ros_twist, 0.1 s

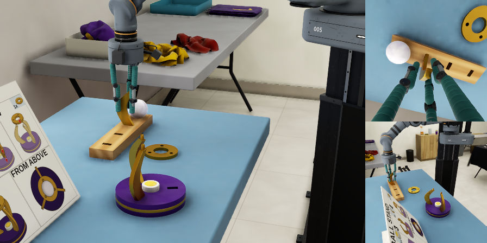R 430 -474 86, 0 -1 -100, -4 100 -1, 33. Camera 1404 788 614, -65 -68 -34, -73 69 2

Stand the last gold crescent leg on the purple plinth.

twist: {linear: {x: 0.000, y: 0.000, z: 0.000}, angular: {x: 0.00, y: 0.00, z: 0.00}}
gripper: {position: 0.001}
